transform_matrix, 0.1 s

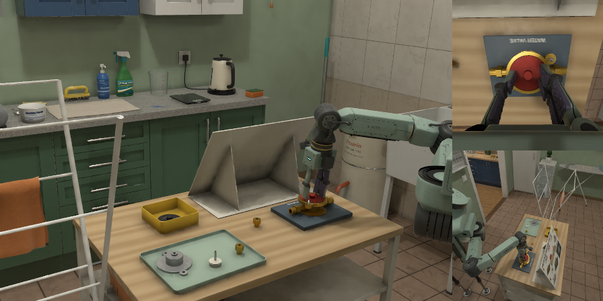R 620 -190 80, 12 -7 -99, -44 -90 1, 43. Base. Camera 95 1178 681, 50 -81 -31, -85 -53 3
matrix: 0.890 -0.439 0.124 0.620 -0.434 -0.898 -0.067 -0.190 0.141 0.006 -0.990 0.080; gripper: 0.043
base: 0.000 0.000 0.000

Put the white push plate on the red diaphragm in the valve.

matrix: 0.890 -0.439 0.124 0.620 -0.434 -0.899 -0.067 -0.190 0.141 0.006 -0.990 0.082
